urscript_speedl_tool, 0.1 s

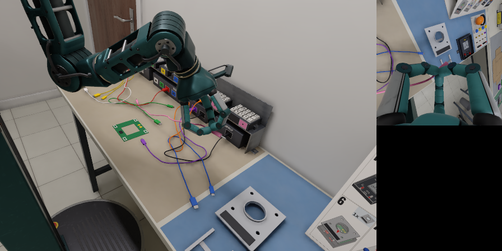R 92 334 426, 45 82 -36, -23 -28 -93, 1, tips 0 -9 137, 6 3 134, -9 5 137. Base. Camera 554, 6 60 80, 100 -9 0

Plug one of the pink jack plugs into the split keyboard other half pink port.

speedl(in_tool([0.102, 0.117, -0.018, -0.12, 0.12, 0.02]), a=5)
rq_move(255)
set_thumb([0.000, 0.000, 0.000])
set_index([0.000, 0.000, 0.000])
set_middle([0.000, 0.000, 0.000])
set_base([0.000, 0.000, 0.00])
